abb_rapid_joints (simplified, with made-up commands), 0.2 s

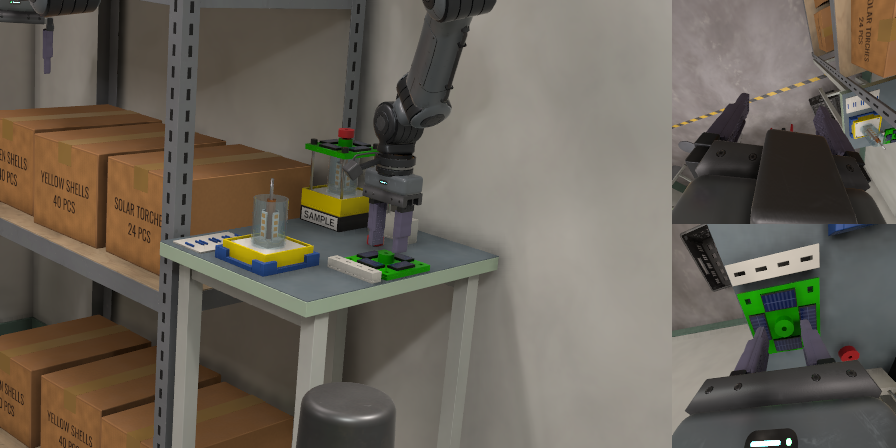R joints -30 14 4 82 -22 -50 80, 164 -345 827, 0 0 -100, 86 51 0, 46. L joints -3 -9 18 107 -34 -103 15, 392 279 1072, 0 0 -100, 0 -100 0, 94. Torso joints 736. Base. Camera -1610 219 1339, 94 -25 -25, -24 -97 8
T_ROB_R: MoveAbsJ [-30.2,13.9,4.1,81.9,-22.1,-49.6,80.3], v10, fine, tool0;
T_ROB_R: g_MoveTo 45.9;
T_ROB_L: MoveAbsJ [-3.2,-8.7,18.2,106.6,-34.3,-103.0,14.8], v10, fine, tool0;
T_ROB_L: g_MoveTo 94.0;
Set_torso [736.3];
Set_base [0.0,0.0,0.0];

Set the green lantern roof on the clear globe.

T_ROB_R: MoveAbsJ [-28.4,13.9,2.9,78.0,-20.4,-47.6,79.1], v80, fine, tool0;
Set_base [0.0,0.1,0.0];
